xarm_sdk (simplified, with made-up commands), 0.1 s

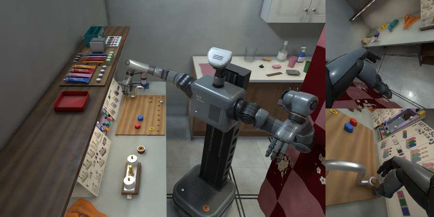R 100 -789 72, 0 0 -100, 97 23 0, 46, tips 17 15 123, 26 78 125, 6 78 124, -13 40 67. L 265 441 410, 0 0 -100, -100 0 0, 96, tips 17 13 122, 29 -106 123, 6 -107 125, -18 -107 121. Base. Camera 1124 593 1158, -58 -56 -60, -69 72 0
right.set_servo_cartesian([99.6, -789.0, 72.1, 179.9, -0.2, 103.4])
right.set_gripper_position(408)
right.move_thumb(16.9, 15.5, 123.5)
right.move_index(26.4, 77.9, 124.7)
right.move_middle(5.6, 78.1, 124.5)
right.move_ring(-13.1, 40.4, 66.9)
left.set_servo_cartesian([265.4, 441.0, 410.2, 180.0, -0.2, -90.0])
left.set_gripper_position(850)
left.move_thumb(16.9, 12.7, 121.9)
left.move_index(29.1, -106.0, 123.5)
left.move_middle(5.6, -106.9, 124.6)
left.move_ring(-18.0, -107.0, 121.0)
base.move(0.0, 0.0, 0.0)

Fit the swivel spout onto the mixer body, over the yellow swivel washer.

right.set_servo_cartesian([99.2, -786.0, 67.4, 179.9, -0.2, 103.4])
right.move_thumb(17.0, 14.8, 123.5)
right.move_index(26.2, 77.7, 124.7)
right.move_middle(5.6, 78.1, 124.4)
right.move_ring(-13.1, 40.4, 67.0)
left.set_servo_cartesian([265.5, 441.0, 410.3, 180.0, -0.2, -90.0])
